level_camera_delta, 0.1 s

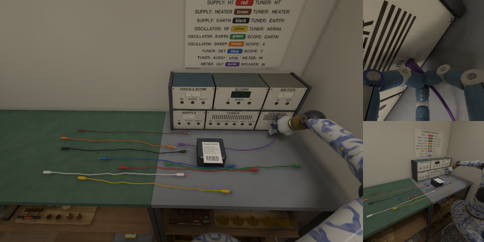R 488 570 642, -1 75 66, 0 66 -75, 0, tips 0 -6 131, 8 4 134, -8 3 134. Base. Head 1 39. Camera 619, 0 63 78, 100 0 0

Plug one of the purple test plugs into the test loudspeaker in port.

R499500501500500500504t500506494i484491484m517492484 E500500
